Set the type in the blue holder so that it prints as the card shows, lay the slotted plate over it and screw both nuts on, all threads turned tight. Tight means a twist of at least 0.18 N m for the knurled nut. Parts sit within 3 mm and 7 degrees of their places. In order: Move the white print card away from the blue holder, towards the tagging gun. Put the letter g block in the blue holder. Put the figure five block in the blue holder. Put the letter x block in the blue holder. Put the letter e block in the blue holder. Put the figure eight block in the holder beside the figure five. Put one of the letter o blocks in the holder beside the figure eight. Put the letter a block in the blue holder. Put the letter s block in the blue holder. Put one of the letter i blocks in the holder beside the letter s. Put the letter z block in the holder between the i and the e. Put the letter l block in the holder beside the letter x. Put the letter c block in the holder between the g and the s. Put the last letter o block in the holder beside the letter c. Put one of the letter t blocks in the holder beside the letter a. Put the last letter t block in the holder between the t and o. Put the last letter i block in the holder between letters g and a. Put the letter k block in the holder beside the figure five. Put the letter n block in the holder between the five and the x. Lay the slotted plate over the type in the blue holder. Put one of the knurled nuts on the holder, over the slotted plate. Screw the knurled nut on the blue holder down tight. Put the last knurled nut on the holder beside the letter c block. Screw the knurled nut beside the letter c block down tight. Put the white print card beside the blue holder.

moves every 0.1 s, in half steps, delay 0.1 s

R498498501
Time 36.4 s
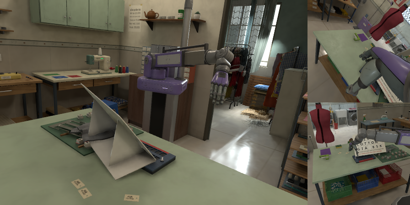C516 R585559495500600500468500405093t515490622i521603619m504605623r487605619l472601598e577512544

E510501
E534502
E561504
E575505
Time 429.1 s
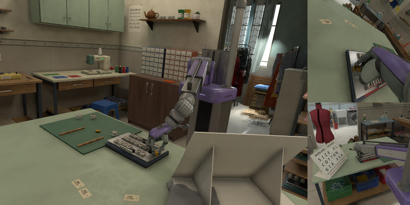C516 R513618466500600499402500480015t515533621i524563623m505563622r492528566l483531557e546562500

R499502501
hold
hold
R500502503500514500500
R500502503500528500500
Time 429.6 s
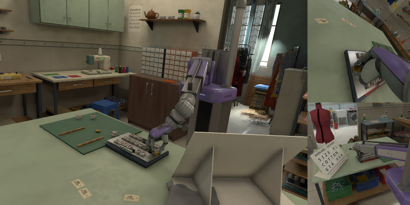C516 R513618466500600499401500484015t515533621i524563623m506564623r492528565l483531557e547562498

R499502501501534499500
R500502503501532499500
R500502503500522500500
hold
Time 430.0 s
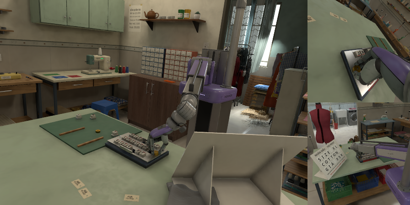C516 R513618466500600500400500506015t515533621i524562623m506564623r492528565l483531557e547562492

hold
hold
R500502503501524499500
R500502503501546499500
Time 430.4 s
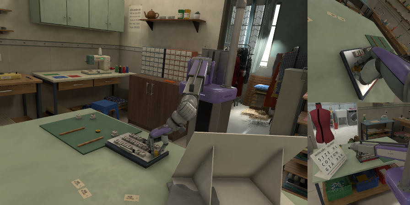C516 R513618466499600500400499509015t515533621i524563623m506564623r492528565l483531557e548562491

R500502503500558500500
R500502503499556499500
R500502503499536499500
R500502503501514499500
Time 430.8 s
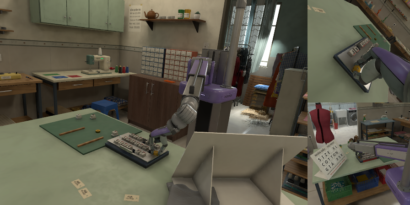C516 R513618466499600499411500545015t515533621i524562623m506564623r492528565l483531557e546563482

R501502504501504499500
hold
hold
R501502504500494500500t502518493i498490497m500491496
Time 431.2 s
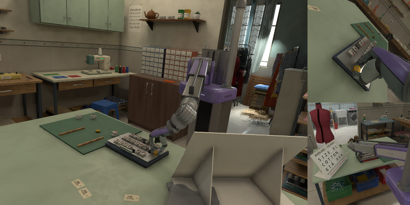C516 R513618466499600500412499548015t515533621i524562623m506564623r492528565l483531557e546563480

R501502504500488500500t500501500i500501500m500501500r500500499
R500502503499480499500t500499500r500500499
R500502503499474499500m500501500r499500500
R500500503500472500500t499499499i499500500r499500500
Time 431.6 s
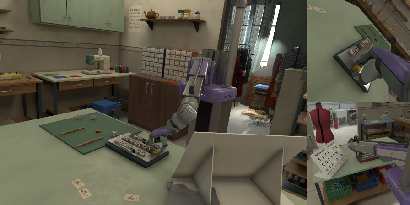C516 R513618466500600500408500539019t516531622i525565623m506565622r492528565l483531557e546563482

R500496503500468500500m500502500r500500499
R499496501499440499500t499496500i500504500m501506501r501500500l500500501
R499498501499408499500t499493500i500506499m501508500r500500503l500500502
R501498504500392500500t499493501i500505500m501508501r500502509l500500509
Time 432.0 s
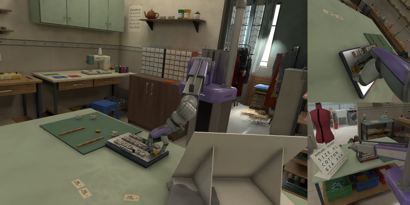C516 R513618466500600500400500505025t515528621i524567623m506568623r492528566l483531557e547562490

R501496504499394501500t500496501m500502500l500500506
R500498503497428500500t500499500r500503508l499502511
R499502501497464500500t501505500i499499500m500498500
R499502501497488500500t500502500i500499500m500498500
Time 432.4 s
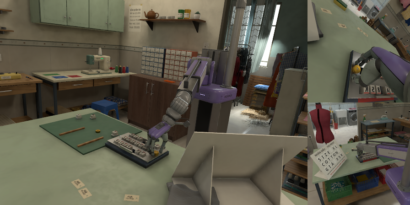C516 R513618466500600501416500446033t515523622i524571623m507572623r492531576l482531567e543562507

Rm500498500
Rt500501500
Rt500502500i500497500m500498500
R499502501500500500500t500505500i500494500m500495500
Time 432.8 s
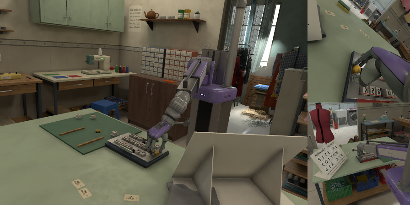C516 R513617466500600500417500444031t515524622i524570623m507570623r492531578l482532570e542562508

Rt500509500i500494500m500492500
Rt500512500i500493499m500493500
Rt500505500m500499500
Rt501508497i499494499m499495498r500500499l501500499
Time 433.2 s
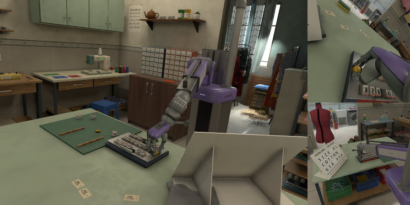C516 R513617466500600500418500443019t515530623i524563623m507565624r492531578l482532571e542562508

Rt502521490i498488497m499487494r500499496l501499496
Rt505533482i497482494m499481490l502499496
R500502503500506500500i497482494m499482491r500499496l502499496
R500502503500532500500t504533483i496481494m499481491r500499496l502500496
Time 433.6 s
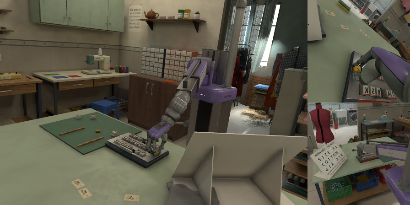C516 R513618466500600500417500444015t516532621i525561622m507564622r492531575l483531567e542562508

R500502503500558500500i496482494r500499496l501499496
R500502503500574500500r500499496l501499496
R500502506500578500500r500499496l500499496
R501502504500578500500t505532484i496484495m498481492r500499496
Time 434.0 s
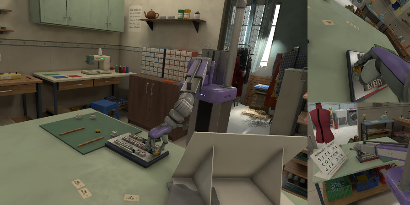C516 R513618465500600499402500481015t514532621i525560622m507564622r492529571l484530562e546562500

R501502504501578499500t505530485r500499496l500500498
R501502504501578499500i496485495m498482492r500499496l501501498
R503502506501574499500i497485495r500500496
R503502506503548500500t506530485l500501499
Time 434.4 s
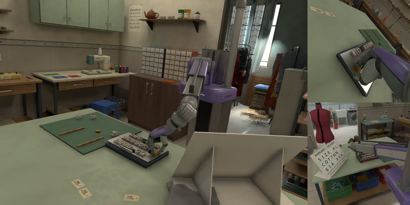C516 R512618465500600499406500534015t514532621i524560622m508564622r492528566l484531558e547562486

Rt506531485i497484495
hold
Rr499500498
hold
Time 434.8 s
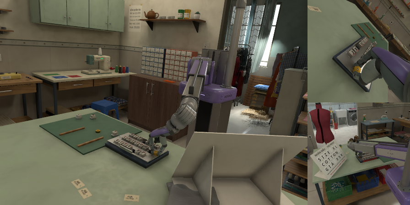C516 R512618465499600500412499547015t515532621i524560622m508564622r492529565l483531557e545563480

R504500504499500499500t502516494i498492498m498491497r500500499
R504500504499494499500t499500500i501500500m500501500r501500500
R503502506500484500500t500499500i500501500
R503502506500476500500
R503500503500474500500t500499500i499500500m500501500
